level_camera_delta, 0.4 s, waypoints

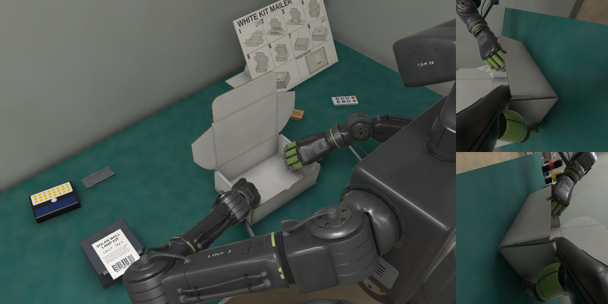R 205 968 903, -41 82 40, -81 -12 -57, 19, tips 15 29 125, 21 64 126, 4 64 125, -13 65 122, -27 66 109. L 23 968 743, -39 82 41, -76 -4 -65, 12, tips 14 -39 125, 21 -70 125, 3 -63 124, -13 -63 121, -27 -67 109. Base. Camera 989, 0 71 70, 100 0 0

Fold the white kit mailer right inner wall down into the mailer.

R503507502503498502506t500497500i500503500m500504500r500503500l500504500 L497506498500500502522t501512500i502482502m501496500r500496500l500498500 B500500500
